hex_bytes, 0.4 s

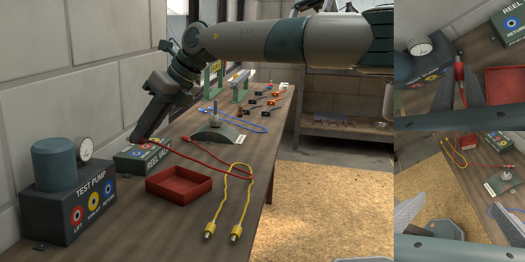R 386 49 1372, -34 68 -65, -64 33 69, 128. L -127 274 794, -55 83 12, 53 23 82, 17. Camera 438, 0 31 95, 100 -1 0

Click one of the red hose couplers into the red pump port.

8008008008008008000005A54AF95B9397EF766FFF
